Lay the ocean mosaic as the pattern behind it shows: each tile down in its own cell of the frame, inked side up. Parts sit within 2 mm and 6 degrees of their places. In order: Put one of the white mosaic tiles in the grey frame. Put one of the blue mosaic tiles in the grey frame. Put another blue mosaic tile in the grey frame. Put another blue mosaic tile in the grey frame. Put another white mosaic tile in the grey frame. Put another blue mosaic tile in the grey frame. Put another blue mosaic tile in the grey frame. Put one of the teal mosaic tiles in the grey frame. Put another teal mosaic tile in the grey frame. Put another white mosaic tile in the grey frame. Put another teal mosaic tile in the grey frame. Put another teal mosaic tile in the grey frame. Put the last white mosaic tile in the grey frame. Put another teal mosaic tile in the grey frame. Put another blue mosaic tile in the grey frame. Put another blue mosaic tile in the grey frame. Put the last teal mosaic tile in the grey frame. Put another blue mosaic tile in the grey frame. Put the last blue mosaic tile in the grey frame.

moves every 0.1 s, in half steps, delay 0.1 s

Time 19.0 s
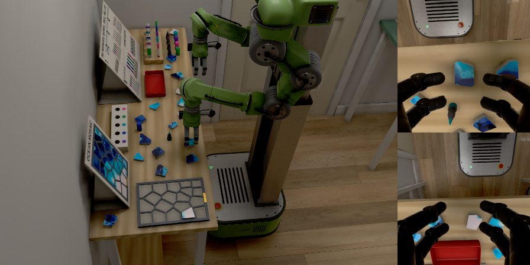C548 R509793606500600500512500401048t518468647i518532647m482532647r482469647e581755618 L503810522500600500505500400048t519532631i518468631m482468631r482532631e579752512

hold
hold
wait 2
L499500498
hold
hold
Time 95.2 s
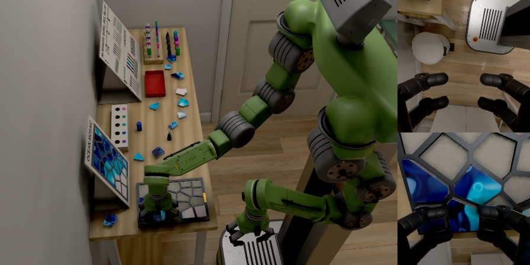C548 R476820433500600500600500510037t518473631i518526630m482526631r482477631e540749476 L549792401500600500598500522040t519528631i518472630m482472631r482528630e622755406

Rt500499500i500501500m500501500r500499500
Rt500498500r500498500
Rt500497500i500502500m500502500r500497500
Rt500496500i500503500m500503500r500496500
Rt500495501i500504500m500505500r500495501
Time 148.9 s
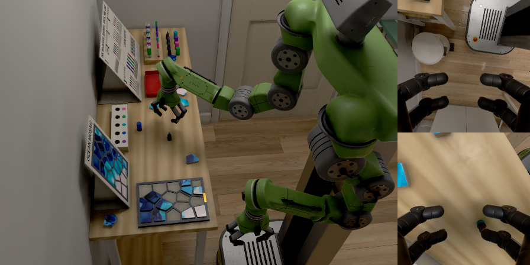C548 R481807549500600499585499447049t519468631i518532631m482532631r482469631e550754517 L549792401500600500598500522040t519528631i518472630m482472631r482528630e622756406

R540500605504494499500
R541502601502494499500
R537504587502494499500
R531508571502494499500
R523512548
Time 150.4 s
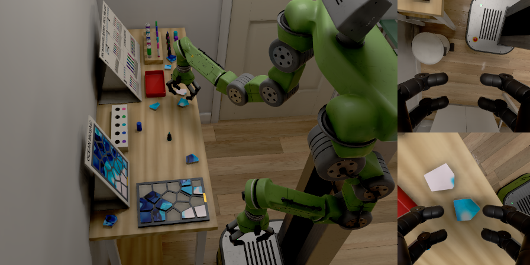C548 R493812580500600500589500455049t519468631i518532631m482532631r482469631e549752528 L549792401500600500598500522040t519528631i518472630m482472631r482528630e622756406

R501540498500498500500
R501536498
R501530498
R501520498
R502510499
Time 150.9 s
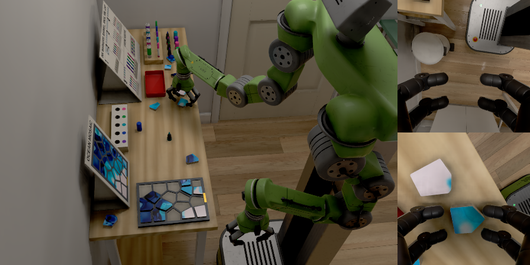C548 R493821580500600500590500456049t519468631i518532631m482532631r482469631e549754528 L549792401500600500597500522040t519528631i518472630m482472631r482528630e622756406

hold
R502500499
hold
Rt500505500i500495500m500496500r500504500
hold
Rm500495500r500505500
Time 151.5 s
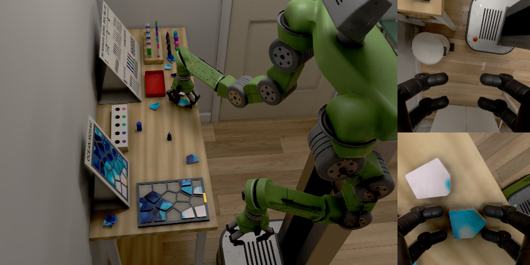C548 R493823580500600500590500456044t519470631i518530631m482530631r482470631e549754528 L549792401500600500598500522040t519528631i518472630m482472631r482528630e622756406

Rt500505500i500494500m500495500r500505500
Rm500495500r500505500
Ri500494500m500495500r500505500
Rt500498499i500494499m500500499r500505499
Ri500494499m500500499r500501499
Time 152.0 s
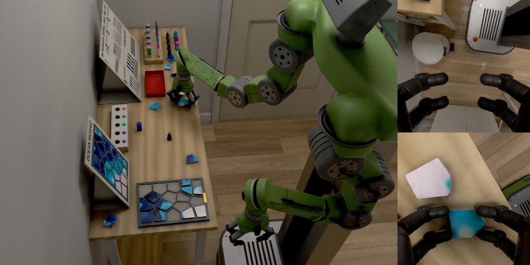C548 R493822580500600500590500456032t519475631i518522631m482526632r482477631e549754528 L549792401500600500597500522040t519528631i518472630m482472631r482528630e622756406

Rt499501499i500498499m500496499r500502499
Rt500504498i500495497m500493497r500506497
Rt500505498i500494496m500492497r500508497
Rm500492497
Ri500493497
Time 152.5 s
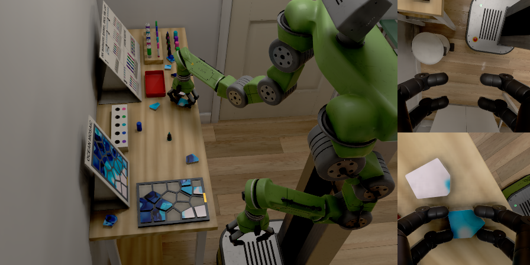C548 R493822580500600500590500456031t519474630i518521631m482525631r482477630e549754528 L549792401500600500597500522040t519528631i518472630m482472631r482528630e622756406

Rm500491497
R501498498
Rr500508497
Ri500492496
R501498498t500505498m500490496
hold
Rr500509497
Ri500491496
R501496498
R501492498t500506498m500489495
R502482499r500510496
R501472498502498499500
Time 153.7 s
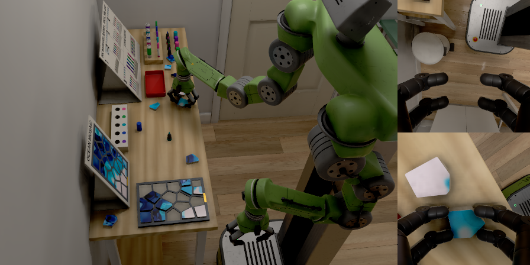C548 R493821580500600500590500456031t519474630i518521631m482525631r482477631e550754528 L549792401500600500597500522040t519528631i518472630m482472631r482528630e622756406

R500452492502488499500
R497434482500476500500i500490496m500488495
R493426458500466500500
R488432431500462500500
R483450409499460498500
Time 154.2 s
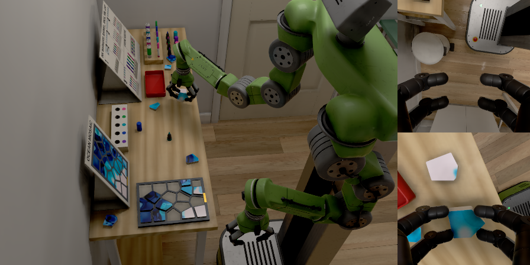C548 R492807574499600501596501473031t519474630i518521631m482525631r482477631e551752523 L549792401500600500597500522040t519528631i518472630m482472631r482528630e622756406

R482472397498458499500
R482488391498458499500
R484496391498458499500
R484498391498458501500
R486500392500458500500
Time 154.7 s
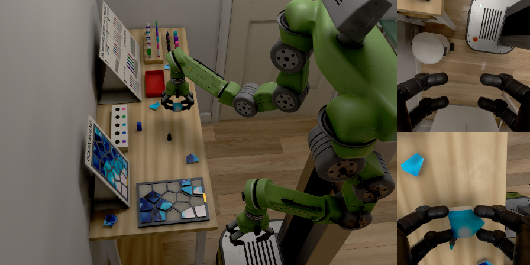C548 R487802547500600501599500511031t519474630i518521631m482525631r482477631e556753512 L549792401500600500598500522040t519528631i518472630m482472631r482528630e622756406

R490500391500458500500
R492500390498458499500
R492500390498460499500
R494500390498460501500
R497498391498458501500
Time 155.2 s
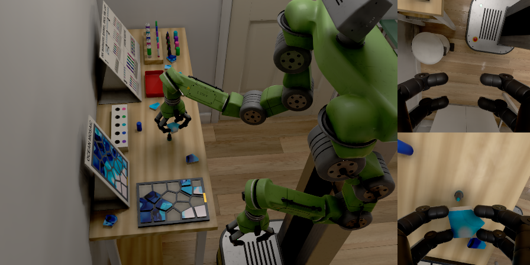C548 R484802518500600501588499547031t519474630i518521631m482525631r482477631e559753505 L549792401500600500598500522040t519528631i518472630m482472631r482528630e622756406

R499498391498458501500
R499500391498460501500
R500500390498460501500
R503500392498458499500
R505498391498458499500
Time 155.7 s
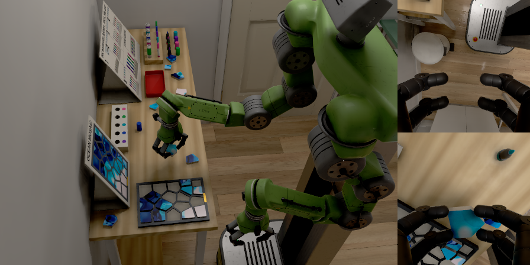C548 R483802489500600502565499576031t519474630i518521631m482525631r482477631e558753499 L549792401500600500598500522040t519528631i518472630m482472631r482528630e622756406

R507498391498460501500
R509500390498460501500
R511500392498458501500
R512498394498458501500e483486467 Le500502500
R514502393498460499500
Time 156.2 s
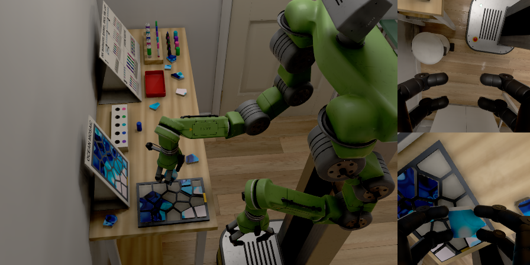C548 R485802461500600502532499595031t519474631i518521631m482525631r482477631e554751490 L549792401500600500598500522040t519528631i518472630m482472631r482528630e622756406

R514506395498460499500
R514510410498466501500
R512514429496472501500
R509518454496480501500
R504518476498486501500
